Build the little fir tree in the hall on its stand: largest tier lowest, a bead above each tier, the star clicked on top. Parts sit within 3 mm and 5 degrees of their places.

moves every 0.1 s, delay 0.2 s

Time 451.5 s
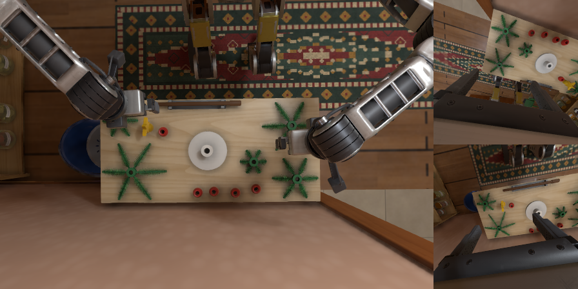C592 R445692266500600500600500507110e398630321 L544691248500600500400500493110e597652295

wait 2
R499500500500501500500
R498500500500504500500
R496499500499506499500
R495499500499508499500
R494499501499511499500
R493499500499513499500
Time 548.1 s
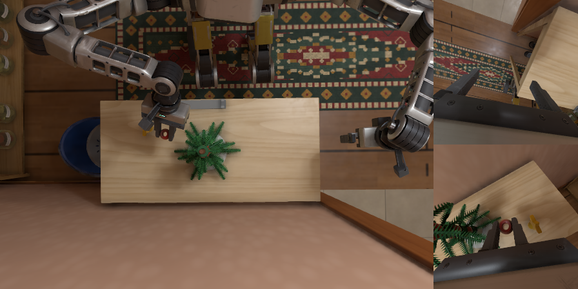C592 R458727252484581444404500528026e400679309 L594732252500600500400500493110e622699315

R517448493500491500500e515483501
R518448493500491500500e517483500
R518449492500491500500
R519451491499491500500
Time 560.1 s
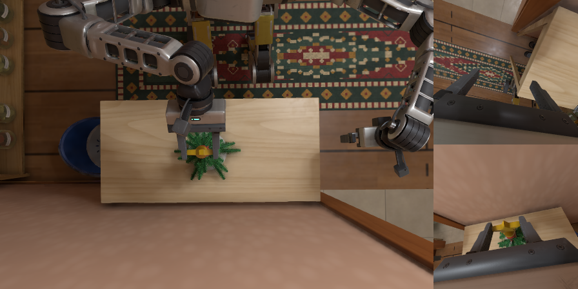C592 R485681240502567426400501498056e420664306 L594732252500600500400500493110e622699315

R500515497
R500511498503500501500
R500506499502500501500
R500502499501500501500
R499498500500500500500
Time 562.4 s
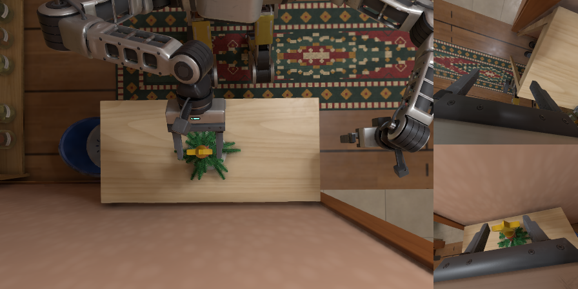C592 R485681241501567425400500498072e420664306 L594732252500600500400500493110e622699315

R499491520
R499487528e497491515
R500485532
R501486530
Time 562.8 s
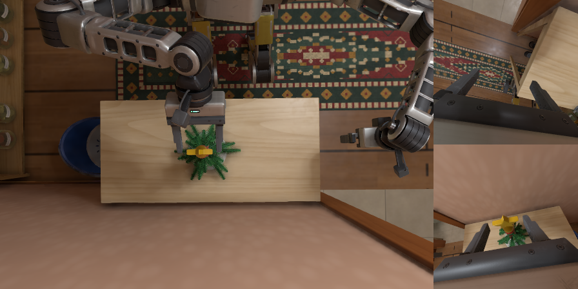C592 R485678247501567425400500498072e418662310 L594732252500600500400500493110e622699315

R500490522
R500494513
R500497506
hold
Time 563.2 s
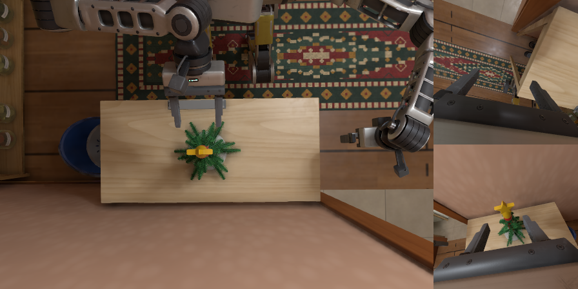C592 R485673259501567425400500498072e418660314 L594732252500600500400500493110e622699315

hold
hold
hold
hold
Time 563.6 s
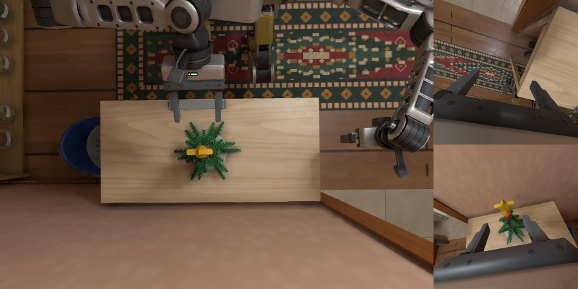C592 R485672260501567425400500498072e418659314 L594732252500600500400500493110e622699315

hold
hold
hold
hold
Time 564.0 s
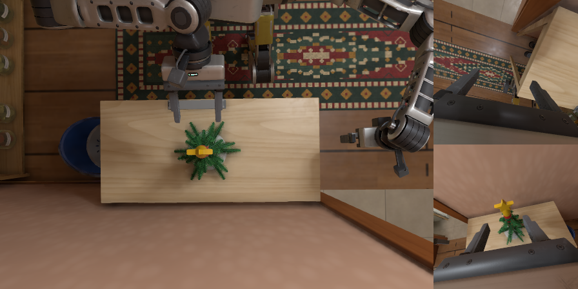C592 R485672259501567425400500498072e418659314 L594732252500600500400500493110e622699315

hold
hold
hold
hold
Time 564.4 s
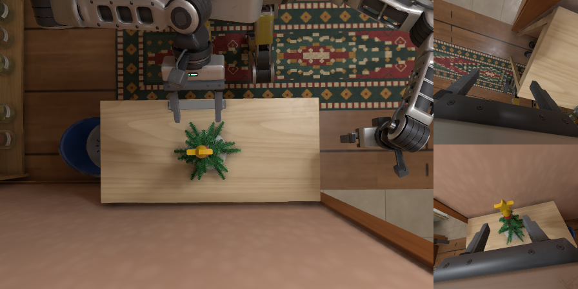C592 R485672259501567425400500498072e418659314 L594732252500600500400500493110e622699315

done
